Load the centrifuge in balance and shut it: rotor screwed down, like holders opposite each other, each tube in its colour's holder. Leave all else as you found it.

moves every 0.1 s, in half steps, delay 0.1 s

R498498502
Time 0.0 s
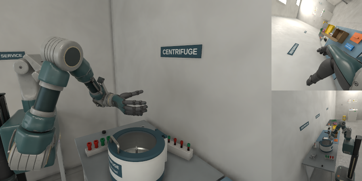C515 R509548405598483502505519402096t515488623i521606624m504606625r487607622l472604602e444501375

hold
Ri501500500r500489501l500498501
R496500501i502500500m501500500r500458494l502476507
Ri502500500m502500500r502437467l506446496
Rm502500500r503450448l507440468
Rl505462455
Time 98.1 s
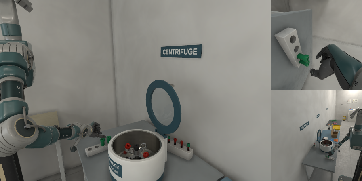C515 R447624464568557547443500582025t515519624i515574625m506544574r490540566l479539559e410558352

hold
R497500501
R494510506
R492522512
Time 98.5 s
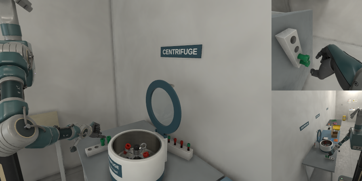C515 R446625465567557547443500582025t515519624i515574625m506544574r490540566l479539559e410558353

R492532512
R493534508t500503500i500497500
R495532503t500505500i500495500
R497524501
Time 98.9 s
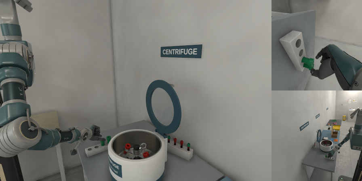C515 R445632466568557547443500582021t515522624i515572625m506544574r490540566l479539559e410561356

R497512501t500504500i500495500
Rt500504500i500495500
Rt500504500i500495500
Rt500504500i500495500
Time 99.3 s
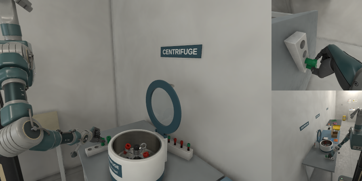C515 R445633466568557547443500582015t515526624i515567626m506543574r490540566l479539559e411562357

Rt500503499i500496499
Rt501508498i501491497m500500498r500501498l500501498
Rt501514496i502486495m500500497r500500497
Ri502487496m500500497l501500497
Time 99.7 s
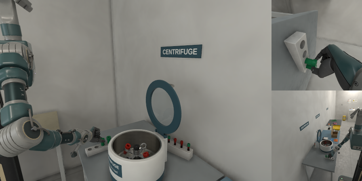C515 R445633466567557547443500582013t515527624i515565625m506544572r491541564l479540558e411562357

Rt501515496m500500497r500500497l501500498
Rm500500497r500500497l501500498
Rm500500497l500500498
Ri502487497m500500497r499500497l500500498
R497498501
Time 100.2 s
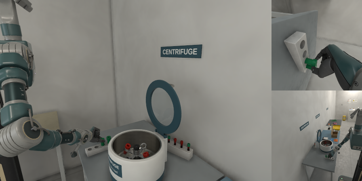C515 R445633466567557547443500582012t515527624i515566625m506544568r490540560l479540554e411562357

R497484501t501513497m500500497r500501497l500501498
R498466499
R500446500m500500497r500501498l500501498
R505430497497500501500
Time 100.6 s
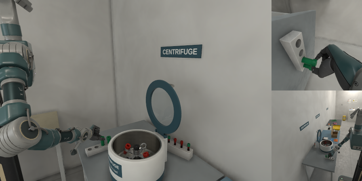C515 R446627466567557547443500582013t515527624i516565625m506544564r490541558l479541552e409560354

R517410493495502503500
R530394486492506504500m500501499r500501499l500501499e501468469
R546392473487510507500e514456469
R558398462484512510500e535440469
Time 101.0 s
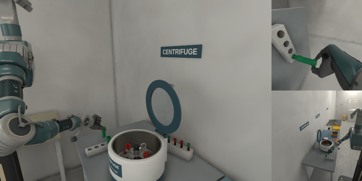C515 R452607462567562541446503584013t515527624i516565625m506545563r490542556l478542551e410554348

R571412449484512510500r499502499e549418470
R579428437482512509500e551406470
R584450426482512509500
R586468420482512509500
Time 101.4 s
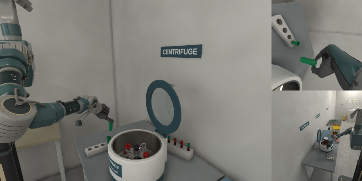C515 R468593449565571527453510588013t515527624i516565625m506545563r490543556l478542551e420536342

R583488415482512509500
R580504412482514511500
R573524408482514511500
R566536410485512508500
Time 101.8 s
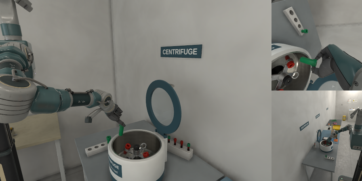C515 R485593430561579511460518590013t515527624i516565625m506545563r490543556l478542551e424524340

R551544420488508505500
R536544432492504504500
R521536452495502503500
R510524469
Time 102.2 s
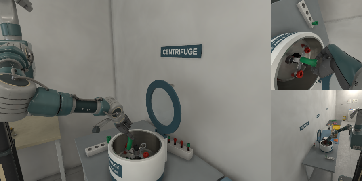C515 R495603415558581504463522590013t515527624i516565625m506545563r490543556l478542551e423525340

R502512488
hold
hold
R497498501
R497500501
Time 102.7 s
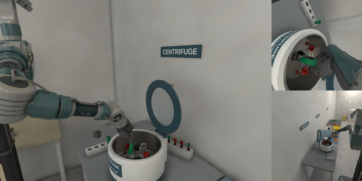C515 R495604413558581504463522590013t515527624i516565625m506545563r490543556l478542551e423526340

R494510498499502502500
R490520497
R489524494
R490524493
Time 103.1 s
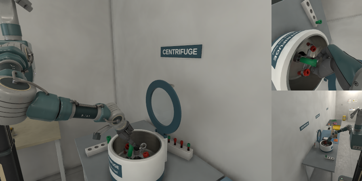C515 R494608412558582503463522590013t515527624i516565625m506545563r490543556l478542551e423527340

R487530488t502514496
R486538485500500500500
R485540487
R487536489
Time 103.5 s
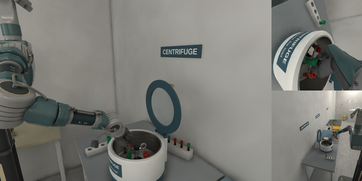C515 R492615409557582504463522590013t516528624i516566625m506545563r490543556l478542551e421530341

R490524491500500500500
R491516495
R494506498
hold
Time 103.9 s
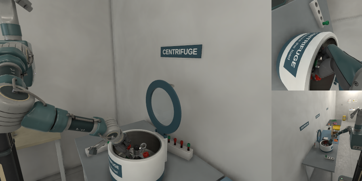C515 R491619408557582504463521591013t516528624i516566625m506545563r490543556l478542551e420532341

hold
hold
R497498501t501507498i501493498
Rt500499500i500499500
Ri500501500
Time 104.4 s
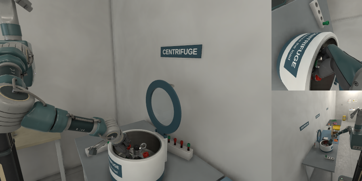C515 R491619408557582504463522591014t516526624i515566625m506545563r490543556l478542551e420532341

Rt500499500i500502500
Rt500499500i500502500
Rt500498500i500503500
Rt500494500i500506500m500499504r500498504l500499503
R497494503m500499506
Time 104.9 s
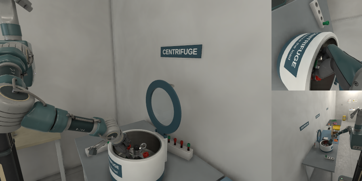C515 R491619408557582504463522591020t515523624i515571626m506544563r490543556l478542551e420532341

R498480506m500500506r500498507l501498506
R501466509m500500506r500500504l500499503
R502458513m500500506r500500504l500500503
R498456520l500500502
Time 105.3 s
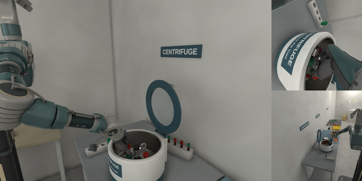C515 R492614409557582504463522590025t515519624i515574626m506544572r490541563l478540556e421528340

R489454543501500504500r500500502
R475452566501502509500r500500502
R458454592501504517500l501500501
R443464606501504523500r500499501
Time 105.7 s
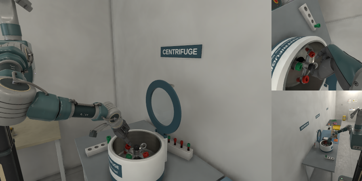C515 R487605421552585503463519591025t515519624i515574626m506544574r490541565l478540558e424528341

R434480616502506528500
R430494614503506530500l500499501
R428510614503506530500
R430524610503506530500
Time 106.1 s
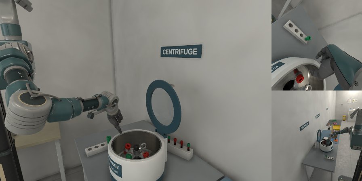C515 R473603445533594503463510593025t515519624i515574626m506544574r490540566l478539559e428542353

R431544606503506530500
R436558597504504528500
R446568579501504523500
R460570561501502515500
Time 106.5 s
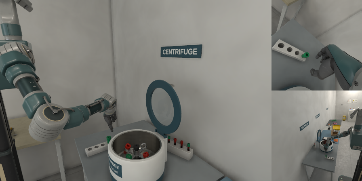C515 R459614465514599503465502594025t515519624i515574626m506544574r490540566l478539560e429557369

R475558538502502507500
R485540520
R494520506500500500500
hold
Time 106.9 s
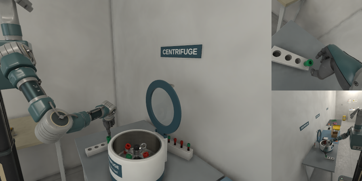C515 R456624470510599503466500594025t515519624i515574626m506544574r490540566l478539560e428563374

hold
R497498501
R497500503
R494510505
R493522508
R491530508
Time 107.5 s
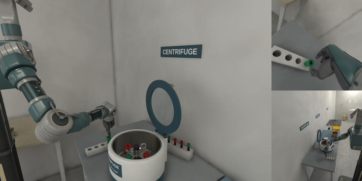C515 R456625471510599503466500594025t515519624i515574626m506544574r490540566l478539560e427564375

R494532506t500502500i500497500
R495528503t500504500i500495500
R497520501t500504500i500495500
R497510501t500504501i500495500
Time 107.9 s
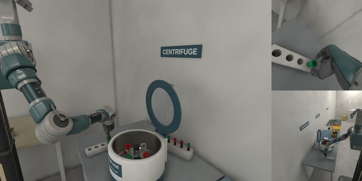C515 R455632472510599504466500594021t515522624i515571626m506544574r490540566l478539560e426566377

Rt500503501i500494500
R496500499t500504500i500494500
R496500499t500506500i500494500
Rt500504499i500497499
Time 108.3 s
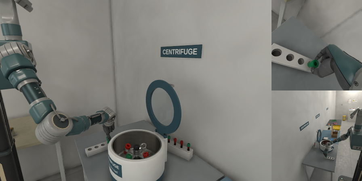C515 R455632472510599504466500594015t515525625i515566626m506544574r490540566l478539560e426566377

Rt500508498i501491497m500500499r500500499l501500499
Rt501513496i502486495m500500497r500500497l501500497
Rt501515496i502485496
Ri502486496m500500497r500500497l501500497
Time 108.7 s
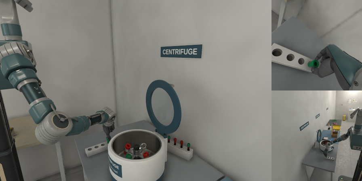C515 R455633472510599504466500594013t515526624i515564625m506544572r490540564l479539558e426566377

Rt501515496m500500497r500500497l501501497
Rm500500497
Rm500500497r500500497l500500498
R497496501m500500497r500501497l500500498
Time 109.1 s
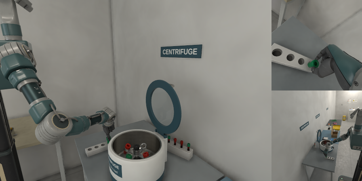C515 R455633472510599504466500594013t515527624i515564625m507544568r490540561l479540554e426566377

R497482501
R499468502m500500497r500501498l500501498
R502458501
R508450501
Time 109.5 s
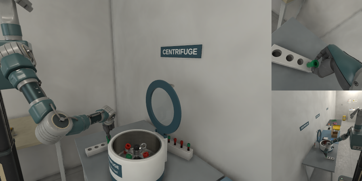C515 R455628472510599503466500594013t515527624i515564625m507544565r490541558l479540552e427564376

R520438498503496499500m500501498r500501499l500501499
R534426492504494495500
R546414481507486492500
R556404469509480486500r499501499
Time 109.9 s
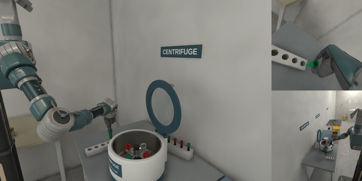C515 R461615471513599506463499593013t515527624i515564625m507545563r490542557l478541551e432558373

R563404453512476483500
R567412441514476483500
R570428426514474483500
R573446416512474483500
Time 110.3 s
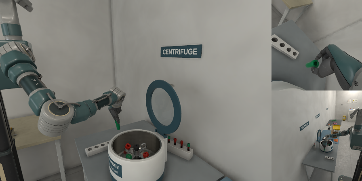C515 R475596460522596518447496585013t515527624i515564625m507545563r490542556l478541551e435548364

R573470408512474481500
R573494401512474481500
R569522400512474483500
R564540405511476485500
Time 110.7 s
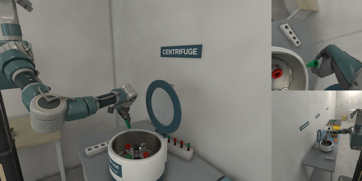C515 R491591441530590531432497573013t515527624i515564625m507545563r490542556l478541551e434543359

R552552422508482488500
R541554437505488491500
R526544458502494494500
R514528475
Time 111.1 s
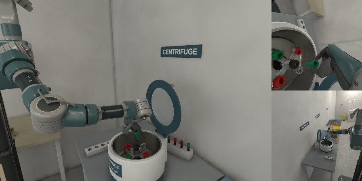C515 R502602425532586541424497565013t515527624i515564625m507545563r490542556l478541551e435546362

R504512489
R499504497
hold
hold
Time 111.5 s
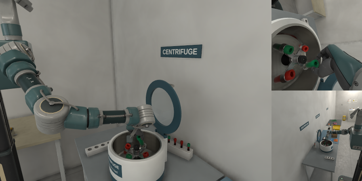C515 R504604423532585541423498564013t515527624i515564625m507545563r490542556l478541551e435547363

R499508508497502497500
R502516513495502494500
R501520515
R505522512
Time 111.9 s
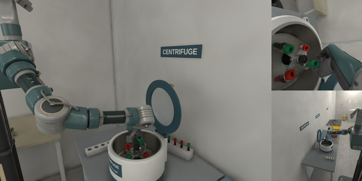C515 R505607425534586539424501565013t515527624i515564625m507545563r490542556l478541551e435548365

R507532513
R508538515
R508538515
R506534514
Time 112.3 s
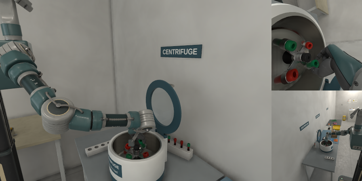C515 R507614427534586539424501565013t515527624i515564625m507545563r490542556l478541551e437551371

R503524509
R500516506
hold
hold
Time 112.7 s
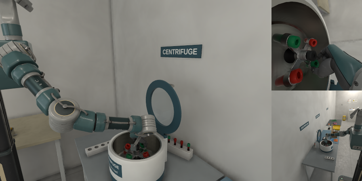C515 R508619429535585539424501565013t515527624i515564625m507545563r490542556l478541551e438553375

hold
hold
Rt501507498i501493498
Rt501500500i500499500
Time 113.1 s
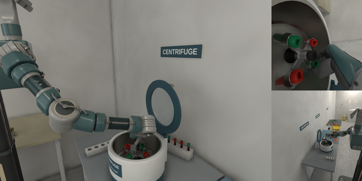C515 R508619429535585539424501565014t515526624i515564625m507545563r490542556l478541551e438553375

R496496501t500499500i500501500
Rt500499500i500502500
R497498501t500499500i500502500
Rt500498500i500503500
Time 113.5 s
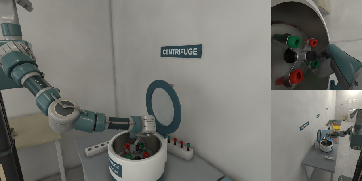C515 R508619429535585539424501565017t515524624i515567626m507545563r490542556l478541551e438553375

Rt500493500i500508500m500499504r500500503l500500502
R496496501t500495500i500507500m500499506r500499504l500499503
R494484498m500500506r501497504l501498506
R494468494m499500506r500499505
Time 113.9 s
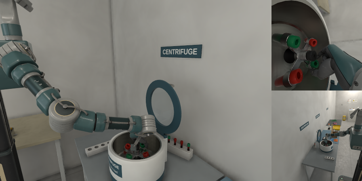C515 R508618429535585539424501565025t515519624i515574626m507544568r490541560l478540554e438552374

R490450491m499500505r500499504l500500503
R487438489501500498500t500504500i500496500m500499505r500500505l500500503e496476461
R480420490506496495500t500506500i500494500e491468449
R475404488511490493500i500494500m500500501l501499502
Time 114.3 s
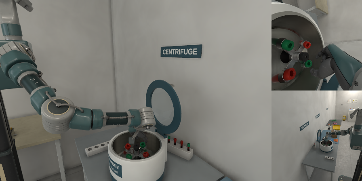C515 R506605427536584540424502564020t515522624i515572626m506543574r490540566l478540559e436547365

R466394487516486490500i500496499
R460390487518484491500t500507498i501492498m500500498r500501498l500500499
R455392490518484491500t500501500i499500500m500500501r500501500l500500499
R451398491516486490500m500500501l500500501
